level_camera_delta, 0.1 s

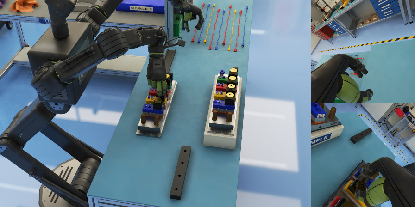R -9 1009 1369, 0 100 1, 2 1 -100, 18, tips 16 30 124, 23 61 125, 7 65 126, -10 43 56, -22 42 51. L 142 915 1717, 1 100 2, -89 2 -45, 36, tips 15 -21 124, 24 -72 125, 7 -72 125, -10 -40 66, -22 -40 59. Base. Camera 1122, -2 62 79, 100 3 0

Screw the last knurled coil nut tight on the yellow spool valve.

R499501501501508501485t502515496i499496499m499489496r500500500l501500500 L500500500t501501500i500500500m500499500r500500500l501500500 B500500500
